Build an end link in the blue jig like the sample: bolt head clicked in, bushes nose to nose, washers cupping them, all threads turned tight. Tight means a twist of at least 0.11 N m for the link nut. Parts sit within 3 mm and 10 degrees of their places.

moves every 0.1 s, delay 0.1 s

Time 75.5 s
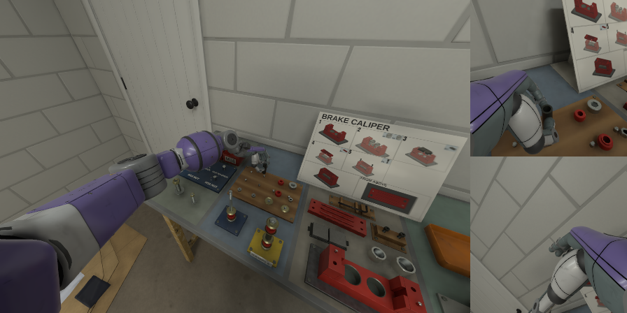C539 R587511304426509567564478574096t515488623i521606624m504606625r487607622e609574209 L534610370543584468437503423004t518468607i518441608m506456564r490458557e448563314

L466475464
L465474463e446484486
L466474463e450481484
L466475464e454482481
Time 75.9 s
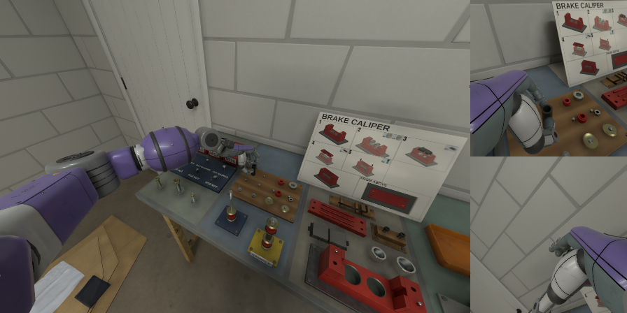C539 R587511304426509567564478574096t515488623i521606624m504606625r487607622e610574209 L519599355543584468437503422005t518468607i518441608m506455562r490457556e424558310

L466475465e458482478
L466474465e460480475
L466474465e462478472
L467477466
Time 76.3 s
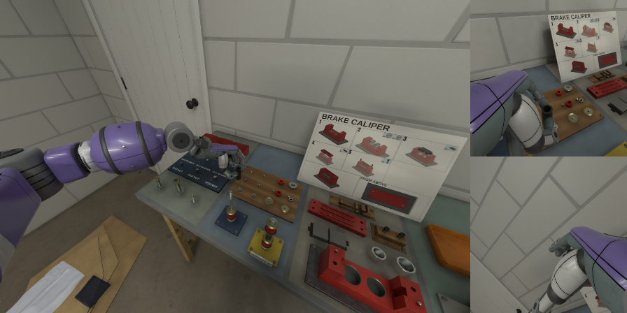C539 R587511304426509567564478574096t515488623i521606624m504606625r487607622e610574210 L504589340543584468437503422005t518468607i518441608m506455562r490457556e404549301

L472479471
L479485479
L489491489
hold
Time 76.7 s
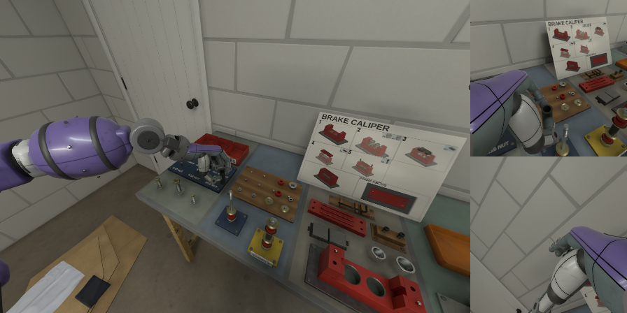C539 R587512304426509567564478574096t515488623i521606624m504606625r487607622e609575210 L493581329544584468437503422005t518468607i518441608m506455562r490457556e392541290

L500500500
L500500501500501500500
hold
hold
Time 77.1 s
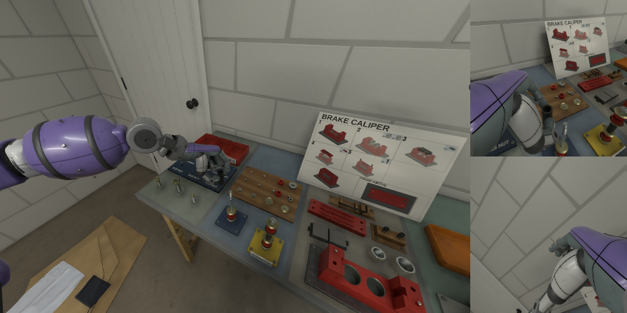C539 R587512304426509567564479574096t515488623i521606624m504606625r487607622e609574209 L493581329543584467436503423005t518468607i518441608m506455562r490457556e391540289

L506501495
L513502490
L515503488
L514503489
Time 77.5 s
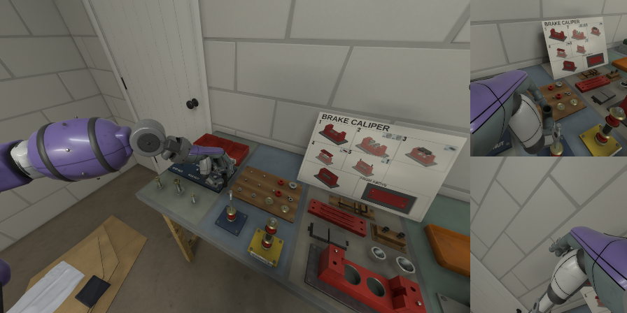C539 R587512304426509567564478574096t515488623i521606624m504606625r487607622e609574209 L496581326543584467436503423005t518468607i518441608m506455562r490457556e392541290

L509504492
L504505496
L501505499
L500504501
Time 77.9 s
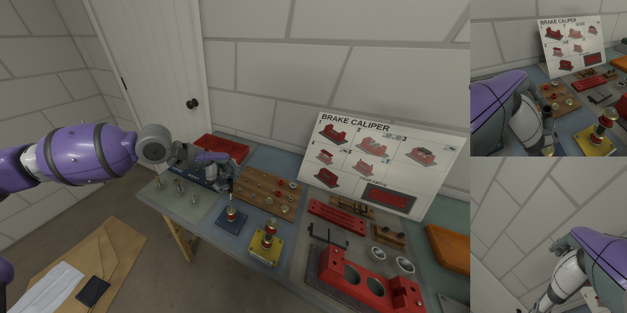C539 R587512304426509567564478574096t515488623i521606624m504606625r487607622e609574209 L500583323543584467436503423005t518468607i518441608m506455562r490457556e393543292

L500503501t499496497
L500501500
hold
hold
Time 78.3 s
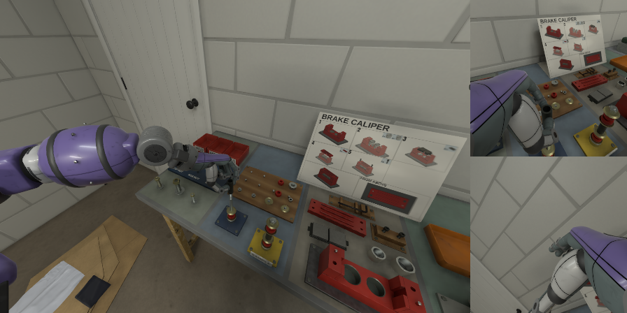C539 R587512304426509567564478574096t515488623i521606624m504606625r487607622e609574209 L500584323543584467436503423005t517467606i518441609m506455562r490457556e393543292

L500511500
L500522500t499497498i501505497m500500501r500500501
L500531500m500501502
L500533500r500501502
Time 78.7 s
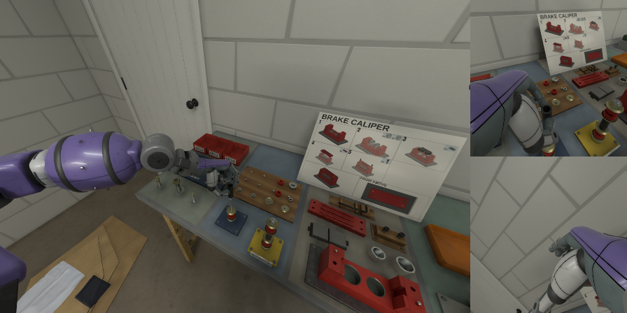C539 R587512304426509567564479574096t515488623i521606624m504606625r487607622e609574209 L500591324543584467436503423005t517467606i518441609m506455563r490457556e394545292

L500534500t500498499i501504498m500501502
L500532499m500500502r500501502
L500525499m500500502e503507502
L500516500t500499499i500503499e502503502
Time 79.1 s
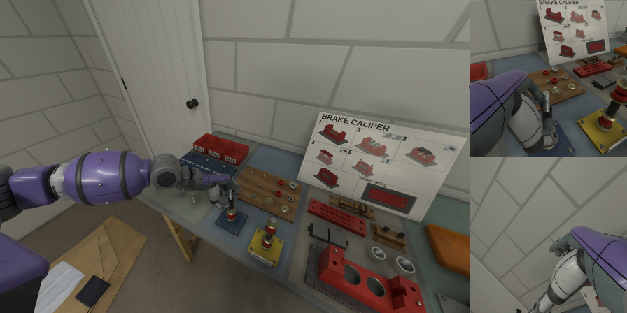C539 R587512304426509567564478574096t515488623i521606624m504606625r487607622e609574209 L500605323543584467436503423004t517467606i518440608m506456566r490458558e395550292

L500508500i500501500m500500499
L500502500t500501500i500499500r500500499
Lt500502500i500499500
Lt500503500i500498499
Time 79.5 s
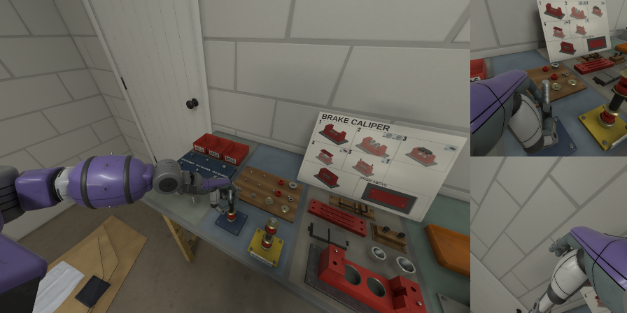C539 R587511304426509567564478574096t515488623i521606624m504606625r487607622e610574209 L500608323543584467436503423006t517468607i518439609m506456565r490458558e396551292

Lt500503500i500498499
Li500498500
Lt501500500i499498500m500501504r500501504
Lm500500506r500501506
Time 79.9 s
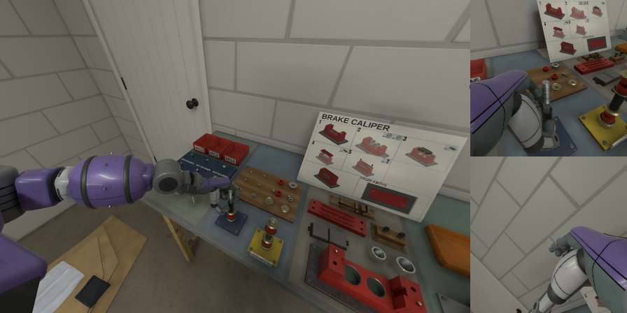C539 R587512304426509567564478574096t515488623i521606624m504606625r487607622e609574209 L500607323543584467436503423010t517471607i518437608m506456565r490458558e396551292

Lm500500506r500501506
Lm500500505r500500504
hold
hold
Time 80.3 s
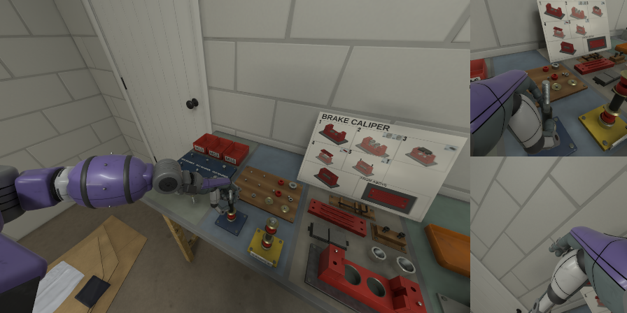C539 R587512304426509567564479574096t515488623i521606624m504606625r487607622e609574209 L500607323543584467436503423009t517470606i517436608m506457572r490460565e396551292

L494494505t500501500i500499499m500500501r500500501
L488488511501500502500
L485484516503504504500
L489482518504509504500
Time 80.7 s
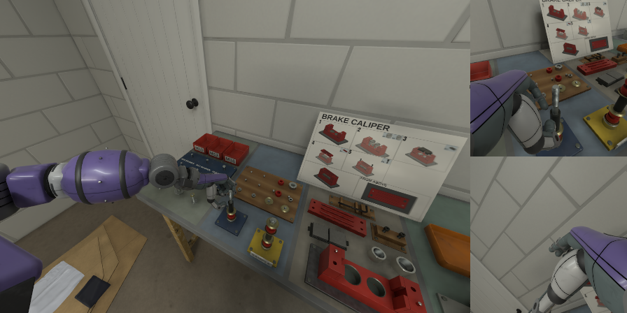C539 R587511304426509567564478574096t515488623i521606624m504606625r487607622e610574209 L496604326541585468436502424010t517471606i518435607m506457574r490459566e395549291

L501485516503513503500
L516491512502516503500
L529495512503518502500
L536498515503518502500
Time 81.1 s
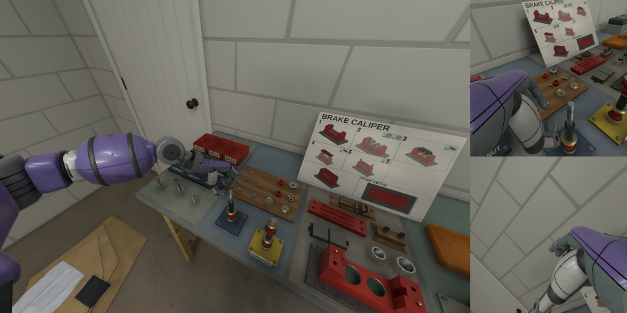C539 R587511304426509567564479574096t515488623i521606624m504606625r487607622e610574209 L499599333530588464421502439011t517471606i517435607m506457574r490459566e399549296

L540499517503518502500
L542500518503518501500
L542503518503518501500e554506527
L541508517503517501500t500503500i500497500
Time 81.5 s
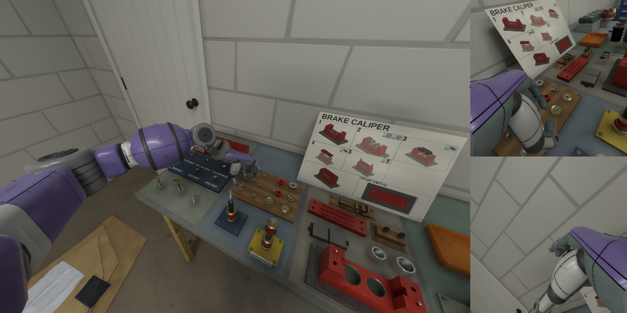C539 R587511304426509567564479574096t515488623i521606624m504606625r487607622e610574209 L516599339518590461407503463011t517471606i517435607m506457574r490459566e419555309

L538519516504516501500t499508500i499492500
L535530514504515501500
L525532511503512501500t499505500
L515527507502507500500
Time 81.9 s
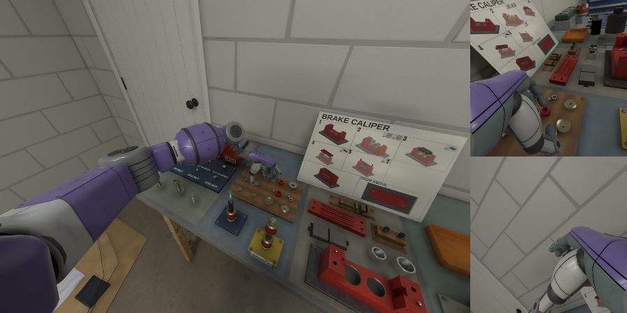C539 R587511304426509567564479574096t515488623i521606624m504606625r487607622e609574209 L532609346507592462401502488022t517479606i517427607m506457574r490459566e449560316

L506516503502503500500
hold
hold
L500500501500500500500
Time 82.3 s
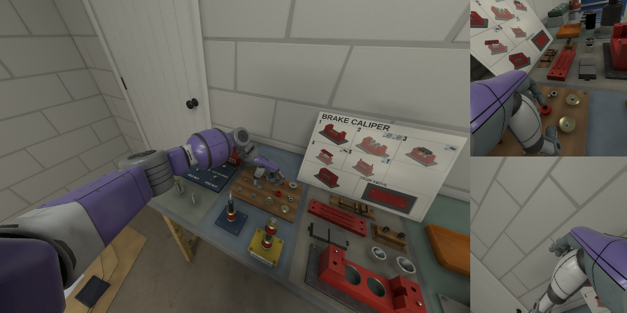C539 R587511304426509567564478574096t515488623i521606624m504606625r487607622e610574209 L534613347506593463400503491023t516480606i517427607m506457574r490459566e453561316

hold
L500500500
L500501499
L500507492
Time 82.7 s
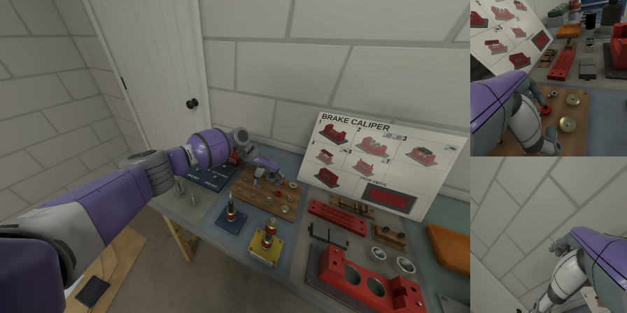C539 R587511304426509567564479574096t515488623i521606624m504606625r487607622e609574209 L534614347506593463400503491023t516480606i517427607m506457574r490459566e453561316

L502513485
L502517483
L501518486
L501519490
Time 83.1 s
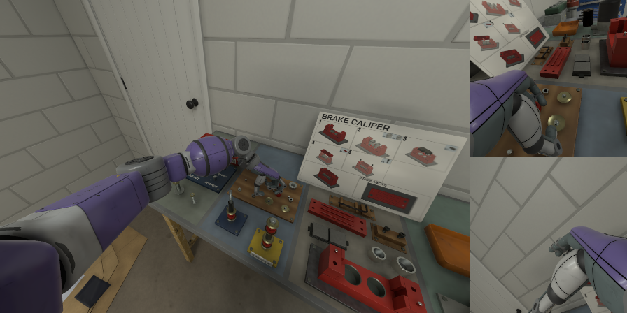C539 R587511304426509567564479574096t515488623i521606624m504606625r487607622e610574209 L534619341506593463400503491023t516480606i517427607m506457574r490459566e451564314

L501516495
L500510498
L500503500
hold
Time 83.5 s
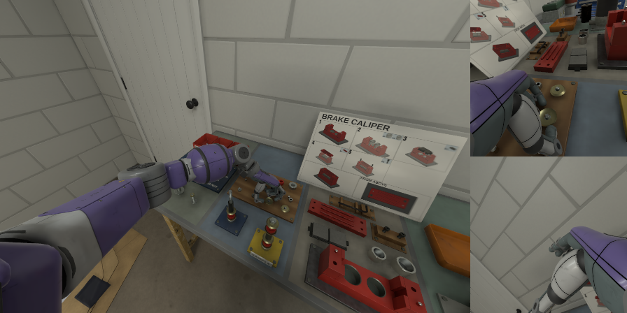C539 R587511304426509567564479574096t515488623i521606624m504606625r487607622e609574209 L534625339506593463400503491023t516480606i517427607m506457574r490459566e450568312

Lt500497500i500503500
Lt501495500i501505500
hold
Lt501497500i501505500
Lt500498500i500505500
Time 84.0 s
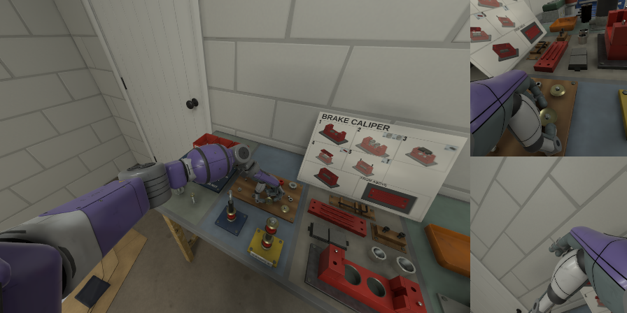C539 R587511304426509567564478574096t515488623i521606624m504606625r487607622e610574209 L534625339506593463400503491017t517476607i517431607m506457574r490459566e451568312

Lt500498500i500505500
Lt500501499i500500499r500500499
Lm500500498r500500498
hold
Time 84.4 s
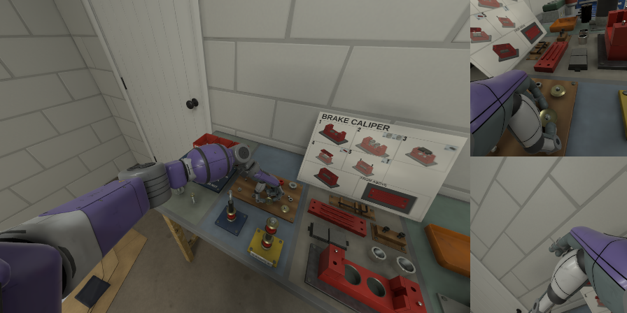C539 R587511304426509567564478574096t515488623i521606624m504606625r487607622e610574209 L534625339506593463400503491015t517475606i517434607m506457574r490459565e451568313

Lt500498500i500502500m500500497r500500498
hold
hold
Lr500500499
L500499500i501504499
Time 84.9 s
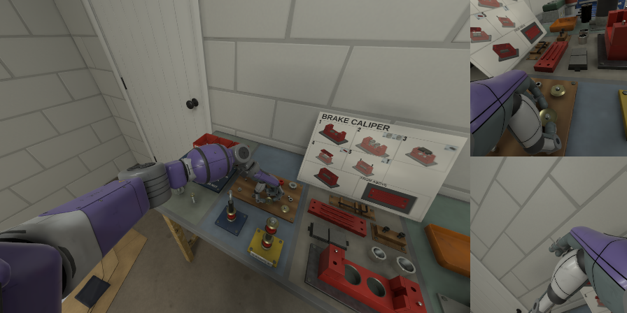C539 R587511304426509567564478574096t515488623i521606624m504606625r487607622e610574209 L534625339506593463400503491015t517475606i517434608m506457571r490459563e451568313

L500494500m500500499r500500499e497494503
L500486500m500500498r500499498
L500474500500499500500i500503499
L499466499500497500500
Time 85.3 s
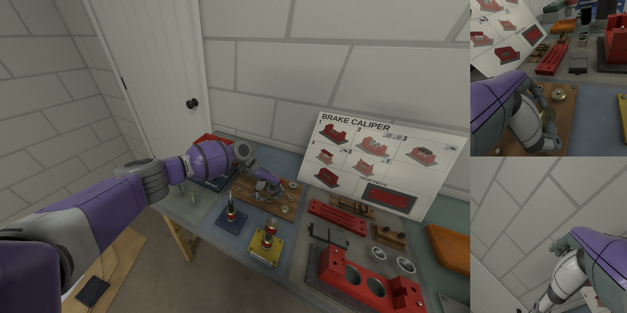C539 R587511304426509567564479574096t515488623i521606624m504606625r487607622e610574209 L534621339506593463400503491014t517475607i518434608m506457569r490459561e449565313

L496455499501495500500
L494449499501493500500
L493446498501491500500t500498499m500500499e476473505
L490447497501490500500t500497499i501504499r500500499e474471503
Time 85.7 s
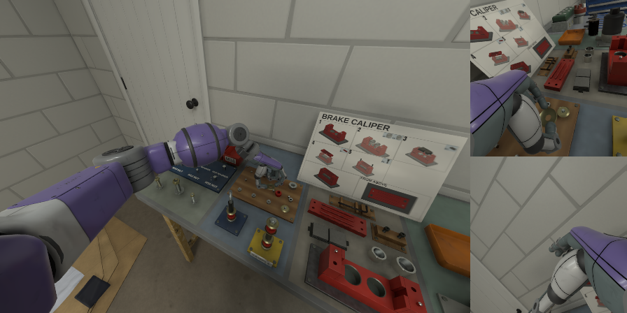C539 R587511304426509567564478574096t515488623i521606624m504606625r487607622e610574209 L533601339509593465402503482014t517475607i517434608m506457569r490458561e442558316

L481453494502487501500i501505498m500499498r500500498
L472463491502484501500t500497498m500499498
L466478489502482501500t500496498m500500497r500499498
L462489488502482502500m500500497r500499498
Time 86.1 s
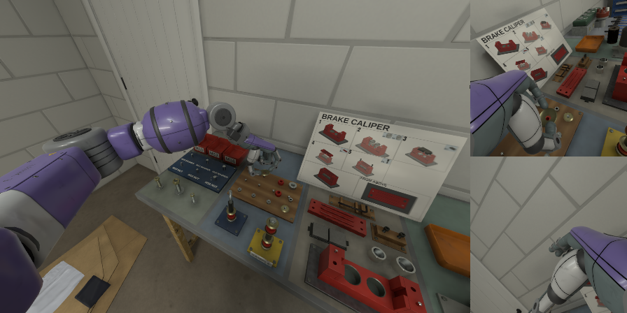C539 R587512304426509567564478574096t515488623i521606624m504606625r487607622e609574209 L524583336515595471408503462014t518474607i517434608m506456566r490458559e427547315

L460497487502482502500r500499498
L459500487502481502500m500499498
L460504487502482502500
L463507487501483503500
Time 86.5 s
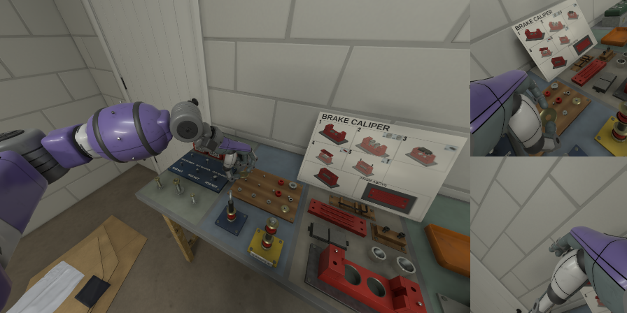C539 R587511304426509567564478574096t515488623i521606624m504606625r487607622e609574209 L506581331519596480422503438015t518474607i517434608m506455563r490457557e408543306

L470511490501485502500
L479512493501489502500
L489508496500494501500t500497499
Lt499499499i500504498m500500501
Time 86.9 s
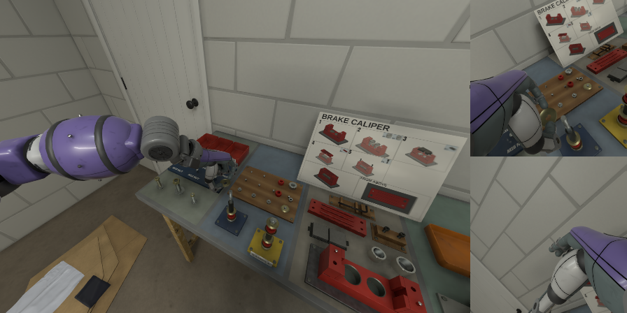C539 R587511304426509567564478574096t515488623i521606624m504606625r487607622e610574210 L495586328520597486436502424015t518474607i517434608m506455563r490457557e396541296

Lm500501503r500501502
Lm500501504
L501500500500500501500r500501503
L505502497501500503500
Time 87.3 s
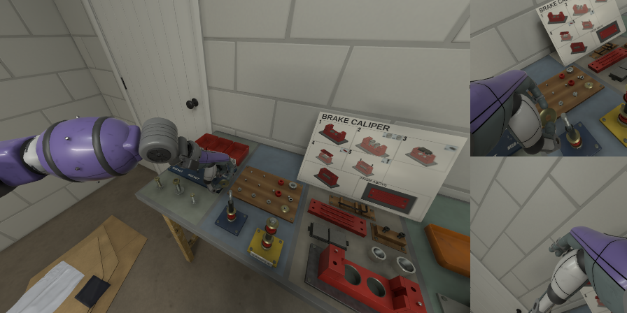C539 R587511304426509567564478574096t515488623i521606624m504606625r487607622e609574209 L494586328520597486436502423015t517474607i517434608m506456566r490458558e396541295

L509503493503500504500
L511503491503500505500
L510503492503500505500
L507504495
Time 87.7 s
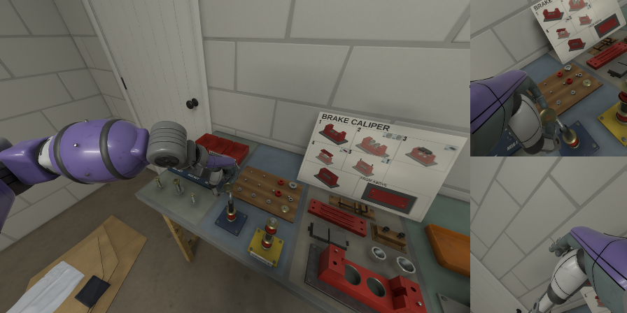C539 R587511304426509567564478574096t515488623i521606624m504606625r487607622e609574209 L498587325514598489436501423015t517474607i517434608m506456567r490458560e399542298

L503505498501500501500
L500505499
L500505500
hold
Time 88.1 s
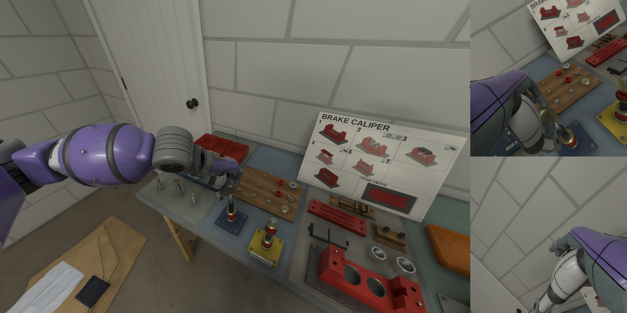C539 R587511304426509567564478574096t515488623i521606624m504606625r487607622e610574209 L499589324512599491436501423015t517474607i517434608m506456567r490458560e401544300

L500501500
hold
hold
L500506500e500499500
L501512499e500501500
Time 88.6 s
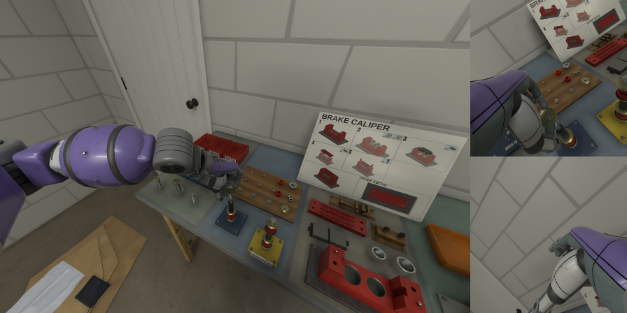C539 R587511304426509567564478574096t515488623i521606624m504606625r487607622e609574209 L499591324512599491436501423015t517474607i517434608m506456567r490458560e401544300

L501519500499500498500
L500524500498500496500
L500522500498500497500
L500517500498500498500t500499499i501503499m500500501
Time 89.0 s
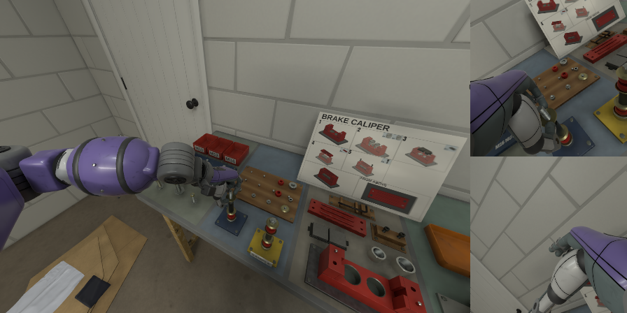C539 R587512304426509567564479574096t515488623i521606624m504606625r487607622e609574209 L499599324516598489436501423015t517474607i517434608m506456567r490458560e401546299

L500509500t500499500i500501500
Lt500501500i500499500m500500499
Lt500502500m500500499
Lt500503500i500498500
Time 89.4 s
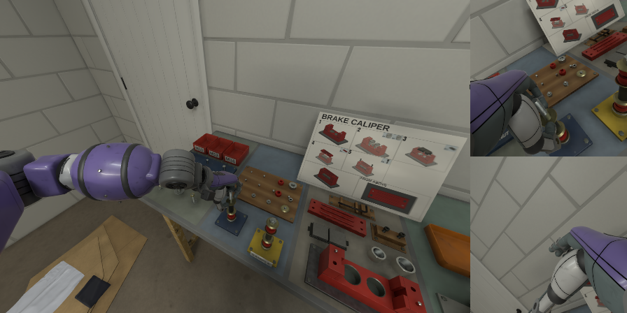C539 R587512304426509567564478574096t515488623i521606624m504606625r487607622e609574209 L499602324517598488436501423015t517475607i517433608m506456567r490458560e401548298

Lt499503500i499496500m500500502r500501502
Lt500501500m500500505r500501504
Lm500500506r500501504
Lr500500503
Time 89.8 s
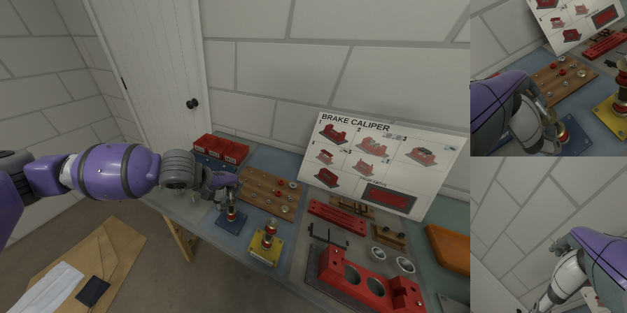C539 R587512304426509567564478574096t515488623i521606624m504606625r487607622e609574209 L499602324517598488436501423020t517478607i517429608m506456570r490459563e401548298

Lm500500503r500500502
Lr500500502
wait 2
L496497503499500498500t500502500i500498500
L492493506497500495500
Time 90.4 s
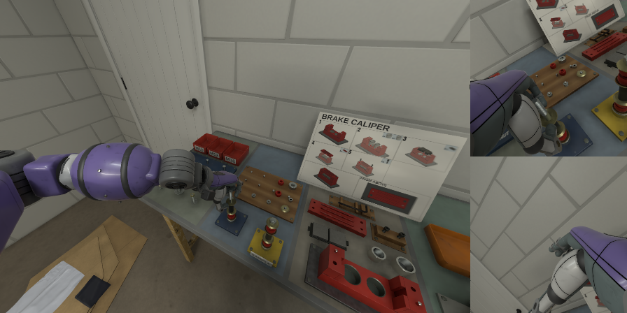C539 R587512304426509567564478574096t515488623i521606624m504606625r487607622e609574209 L499602324517598488436501423020t517477607i517429608m506456574r490460566e401548298

L489491509494500491500
L488491511491500488500
L488491513490501487500
L492490518491502488500
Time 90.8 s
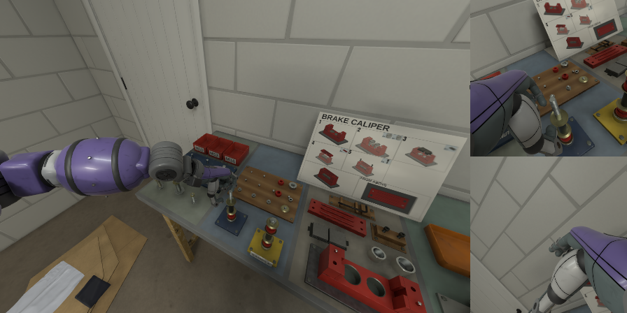C539 R587512304426509567564478574096t515488623i521606624m504606625r487607622e609574210 L495598327528594479436502423022t517479607i517427608m506456574r490460566e395544294

L505491530495504493500
L521495537499506499500t500497500i500503500
L534504532502508503500t500497499i500503499m500500499r500500499e537511534
L541512525505510505500t500498500m499500500r499500500
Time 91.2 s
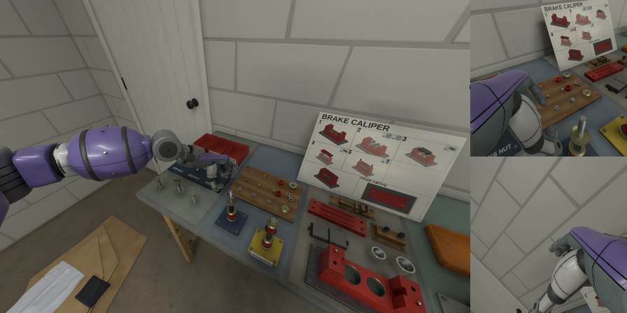C539 R587512304426509567564478574096t515488623i521606624m504606625r487607622e610574210 L498595338536588470432502427022t517479607i517428608m506456574r490460566e400545298

L544518519506511505500t500499499i500502499r500500499
L544520515506510505500t500499500m500500498r500500498
L545522514506510505500t500501500m501500500r500500501
L544521514506510504500t500500501i500499500r500500501
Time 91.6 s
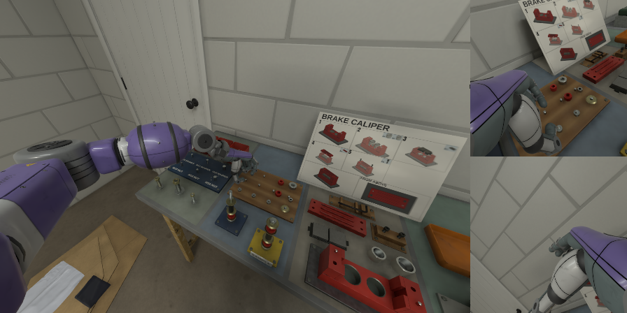C539 R587512304426509567564479574096t515488623i521606624m504606625r487607622e610574209 L516602347525592471421502439018t517476606i517431607m506456573r490460565e420551311

L545521514506510504500m500500502
L543520513506510504500i500499501
L537517511506509503500e547504507
L527513508504506502500t500500499
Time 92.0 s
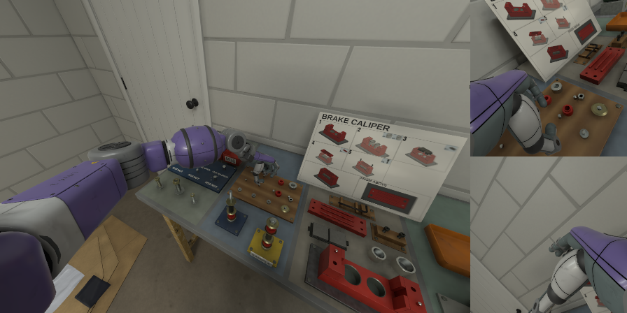C539 R587512304426509567564479574096t515488623i521606624m504606625r487607622e610574209 L535610353515596476412502452018t517476607i517430607m506456574r490460566e443556317

L514507505503503501500
hold
hold
hold
